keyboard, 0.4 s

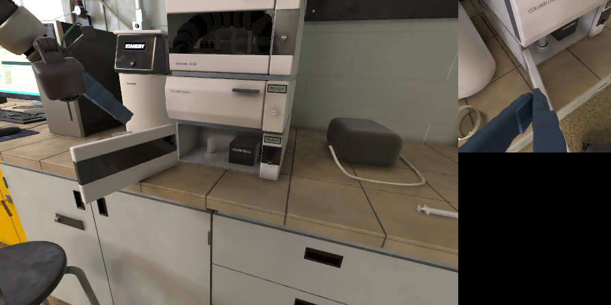R -270 124 567, 48 73 49, 72 -1 -69, 0. Camera 312, 1 36 93, 100 -4 0

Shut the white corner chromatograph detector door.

> a19 f49 w4 e3
